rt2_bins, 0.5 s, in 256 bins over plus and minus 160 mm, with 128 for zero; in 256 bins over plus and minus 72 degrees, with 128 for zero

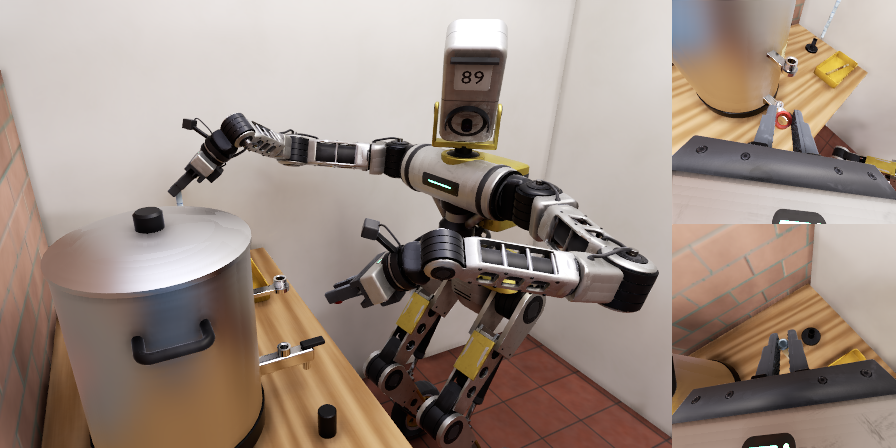R 647 -326 332, 64 -40 -66, -52 -86 1, 13. L 532 179 266, 39 -74 -55, -89 -47 0, 22. Base. Camera 933 767 702, -51 -76 -40, -83 56 0

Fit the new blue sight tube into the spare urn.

0 93 207 169 128 127 155 235 128 128 128 128 128 128 216 128 128 128
